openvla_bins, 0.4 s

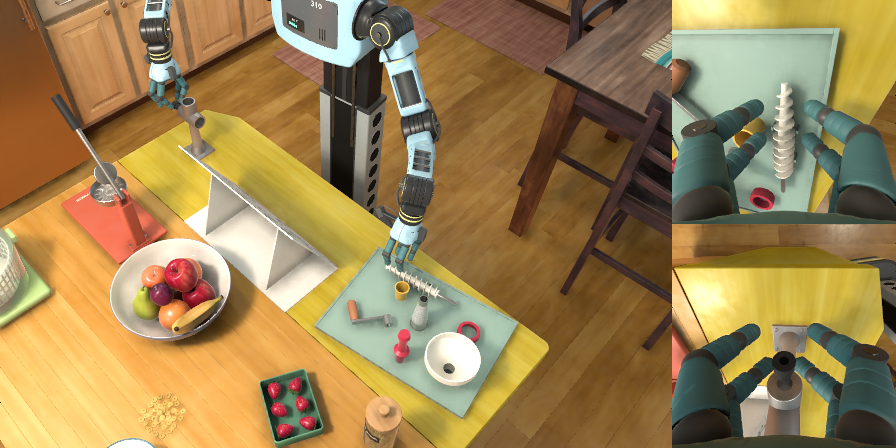R -490 -367 1869, 5 76 65, 70 -49 52, 42, tips 19 -29 131, 19 29 131, -19 17 130, -19 -17 130. L 162 88 1598, -13 76 64, 55 -48 68, 36, tips 19 26 131, 19 -26 131, -19 -26 131, -19 27 131. Base. Camera 1360, 1 -63 -77

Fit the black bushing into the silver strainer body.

129 128 128 128 128 128 96 128 128 128 128 128 128 128 128 128 128 128 128 128 128 128 128 128 128 82 128 128 128 128 128 128 128 128 128 128 128 128 128 128 128
